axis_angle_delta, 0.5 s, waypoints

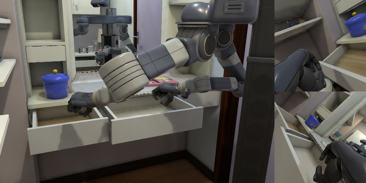R 314 -75 783, 54 -13 -83, 84 5 54, 8, tips 17 29 107, 18 59 108, 6 43 74, -10 40 66, -21 39 59. L 532 257 797, 53 -10 -84, -83 -28 -49, 1, tips 17 -33 107, 19 -55 108, 6 -44 74, -10 -40 66, -21 -39 60. Base. Camera -103 959 1143, 44 -86 -27, -89 -46 0

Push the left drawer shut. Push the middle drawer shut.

right position: -4.1 4.3 -6.3; rotation: -0.57 0.12 0.81 9.0; gripper: 0.0; thumb: 0.0 0.8 0.0; index: 0.1 -0.8 0.0; middle: 0.0 0.0 0.0; ring: 0.0 0.0 0.0; little: 0.0 0.0 -0.1
left position: -2.4 -6.0 -3.3; rotation: 0.23 -0.10 -0.97 20.0; gripper: 0.0; thumb: 0.0 -0.7 0.0; index: 0.0 0.4 0.0; middle: 0.0 0.0 0.0; ring: 0.0 0.0 -0.1; little: 0.0 0.0 0.0
base: 0.0 0.0 0.0
